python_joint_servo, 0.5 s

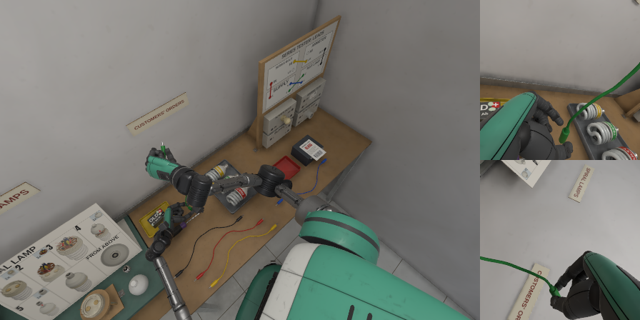R joints 69 27 -38 114 2 -93 -33, 587 -193 476, 62 -74 -26, 77 63 4, 1, tips 13 35 125, 16 58 127, 7 45 66, -10 42 60, -21 41 54. L joints 46 -1 -34 60 71 -53 16, 561 -156 129, -36 -79 -50, -92 38 6, 16, tips 15 -25 124, 15 -69 126, 6 -43 74, -10 -40 66, -21 -39 59. Torso joints 290. Base. Camera 162 44 1053, 29 -47 -84, -88 -48 -4
right.servo_j([1.196, 0.470, -0.665, 1.982, 0.031, -1.626, -0.574])
right.gripper.move(0.001)
right.move_thumb(0.013, 0.035, 0.125)
right.move_index(0.016, 0.058, 0.127)
right.move_middle(0.007, 0.045, 0.066)
right.move_ring(-0.010, 0.042, 0.060)
right.move_little(-0.021, 0.041, 0.054)
left.servo_j([0.802, -0.022, -0.586, 1.052, 1.242, -0.921, 0.274])
left.gripper.move(0.016)
left.move_thumb(0.015, -0.025, 0.124)
left.move_index(0.015, -0.069, 0.126)
left.move_middle(0.006, -0.043, 0.074)
left.move_ring(-0.010, -0.040, 0.066)
left.move_little(-0.021, -0.039, 0.059)
torso.move(0.290)
base.move(0.000, 0.000, 0.000)

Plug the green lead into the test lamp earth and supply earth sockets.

right.gripper.move(0.000)
right.move_thumb(0.014, 0.044, 0.123)
right.move_index(0.017, 0.050, 0.124)
right.move_little(-0.021, 0.041, 0.053)
left.servo_j([0.801, -0.022, -0.585, 1.056, 1.243, -0.926, 0.286])
left.gripper.move(0.006)
left.move_thumb(0.015, -0.032, 0.124)
left.move_index(0.015, -0.060, 0.125)
left.move_middle(0.006, -0.043, 0.075)
left.move_little(-0.020, -0.039, 0.060)
